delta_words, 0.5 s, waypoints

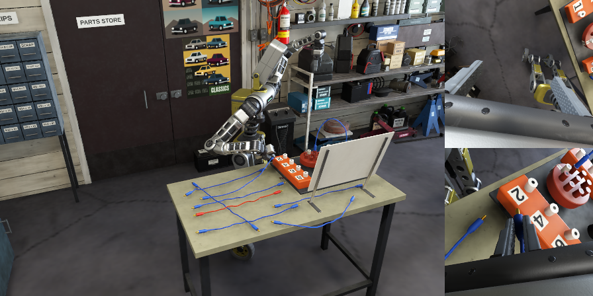R 258 1025 1888, 51 64 57, 84 -50 -20, 14. L 618 631 2414, 0 100 0, -42 0 -91, 110. Base. Camera 1151, -2 45 89, 100 4 0

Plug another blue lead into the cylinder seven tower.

R right 45 up 40 near 2 tipnear 20 ccw 23 tipright 14 close 14 L right 0 B500500500
